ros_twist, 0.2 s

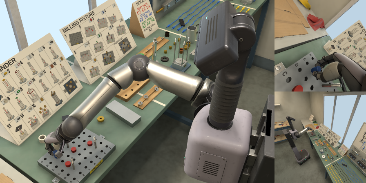R 596 52 893, 0 0 -100, 99 -14 0, 10, tips 13 28 104, 21 50 105, 5 51 105, -8 36 47. Base. Camera 54 645 1819, 26 -72 -65, -94 -34 -1

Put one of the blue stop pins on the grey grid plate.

twist: {linear: {x: 0.000, y: 0.001, z: -0.014}, angular: {x: 0.00, y: 0.00, z: 0.00}}
gripper: {position: 0.000}
thumb: {thumb_x: 0.004, thumb_y: -0.005, thumb_z: 0.001}
index: {index_x: 0.000, index_y: 0.000, index_z: 0.000}
middle: {middle_x: 0.000, middle_y: 0.000, middle_z: 0.000}
ring: {ring_x: 0.000, ring_y: 0.000, ring_z: 0.000}
cmd_vel: {linear: {x: 0.000, y: 0.000}, angular: {z: 0.00}}
